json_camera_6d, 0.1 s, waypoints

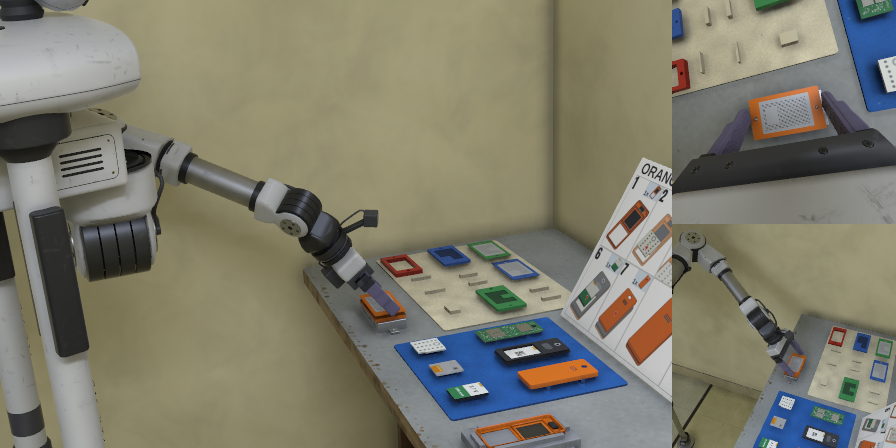R 81 127 1687, 64 65 40, 26 30 -92, 95. Base. Camera 703, -7 -95 -32
{"arm": {"position": [0.081, 0.127, 1.687], "rotation": [0.717, -0.696, -0.018, 0.264, 0.296, -0.918], "gripper": 0.095}, "base": [0.000, 0.000, 0.000]}

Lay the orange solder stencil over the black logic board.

{"arm": {"position": [0.081, 0.130, 1.689], "rotation": [0.717, -0.697, -0.019, 0.264, 0.297, -0.918], "gripper": 0.088}, "base": [0.000, 0.000, 0.000]}
